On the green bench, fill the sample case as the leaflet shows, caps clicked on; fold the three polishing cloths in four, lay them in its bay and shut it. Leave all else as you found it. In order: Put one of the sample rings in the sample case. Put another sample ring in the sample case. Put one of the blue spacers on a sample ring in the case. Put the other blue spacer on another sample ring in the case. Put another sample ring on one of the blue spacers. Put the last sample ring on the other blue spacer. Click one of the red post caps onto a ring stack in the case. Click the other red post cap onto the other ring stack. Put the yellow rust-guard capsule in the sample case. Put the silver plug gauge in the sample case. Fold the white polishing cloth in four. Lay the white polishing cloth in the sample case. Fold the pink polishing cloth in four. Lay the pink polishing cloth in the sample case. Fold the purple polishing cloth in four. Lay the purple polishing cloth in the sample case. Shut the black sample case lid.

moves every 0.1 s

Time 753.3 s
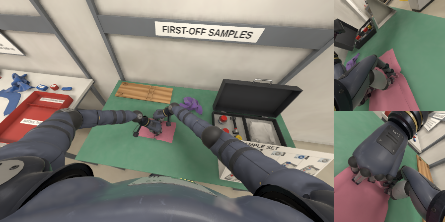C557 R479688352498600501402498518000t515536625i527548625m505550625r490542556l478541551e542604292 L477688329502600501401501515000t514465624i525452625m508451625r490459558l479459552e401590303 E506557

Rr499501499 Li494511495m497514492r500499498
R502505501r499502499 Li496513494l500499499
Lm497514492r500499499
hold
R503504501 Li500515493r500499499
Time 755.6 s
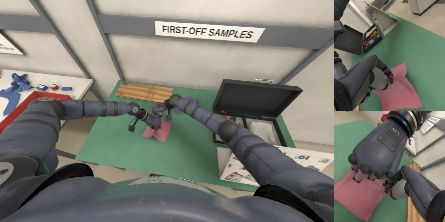C557 R480665352498600501402498519000t515537624i526548625m505549625r490543556l478542551e559600295 L477665328502600499401502515000t511466624i518451625m507451625r490457556l478458551e393577305 E506557

R506462501500500503500 L503463500499500497500e489481501
R507462500500500503500 L506463499499500497500e492481502
R509462500500500503500 L507463499499500497500e493483501
R509461501500500503500 L507463500499500497500
R508462500500500503500 L507463499499500497500
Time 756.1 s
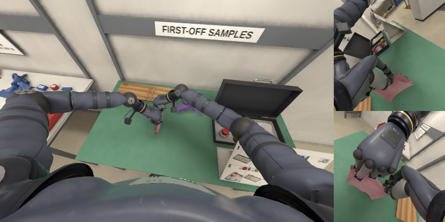C557 R484645352492600501402492519000t515537624i526548625m505549625r490543556l478542551e570596297 L480645328508600498401508515000t511466624i518451625m507451625r490457556l478458551e388568305 E506557

R508462500500500502500 L507463499
R509463500500499502500 L507463499500499498500
R509463500500499502500 L508464499499499498500e496483502
R510462500500500502500 L509464499499499498500m498514492
R511462500500500502500 L509463499499499498500
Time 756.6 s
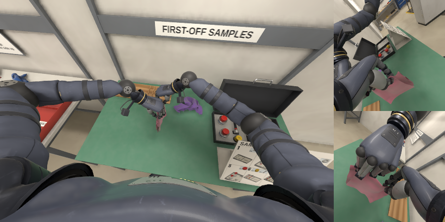C557 R488625352488599502402488518000t515537624i526548625m505549625r490543556l478542551e577590299 L485625327512599498402512514000t511466624i518451625m506451625r490457556l478458551e386559305 E506557

R511462500501500502500 L510463499500499498500
R511463500500500502500 L510464498500499498500
R511463499500500502500 L510464498500500498500e502485504
R511463499 L511464498499500498500e501484504
R512463499500500502500 L512464498499499497500e503486504
